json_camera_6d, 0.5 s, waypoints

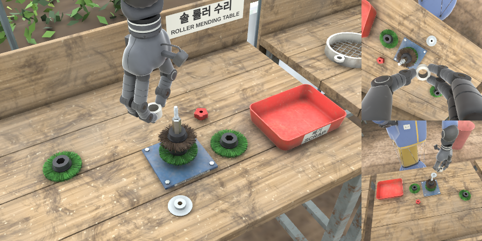R -58 -32 808, 3 74 67, -57 57 -59, 23, tips 0 -23 176, 15 23 178, -15 22 178. Base. Camera 746, -4 -74 -67
{"arm": {"position": [-0.058, -0.032, 0.808], "rotation": [0.818, 0.367, -0.444, -0.575, 0.566, -0.591], "gripper": 0.023, "thumb": [0.000, -0.023, 0.176], "index": [0.015, 0.023, 0.178], "middle": [-0.015, 0.022, 0.178]}, "base": [0.000, 0.000, 0.000]}

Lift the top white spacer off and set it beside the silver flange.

{"arm": {"position": [-0.098, 0.065, 0.819], "rotation": [0.818, 0.368, -0.443, -0.575, 0.563, -0.594], "gripper": 0.009, "thumb": [0.000, -0.011, 0.172], "index": [0.015, 0.013, 0.175], "middle": [-0.015, 0.013, 0.175]}, "base": [0.000, 0.000, 0.000]}
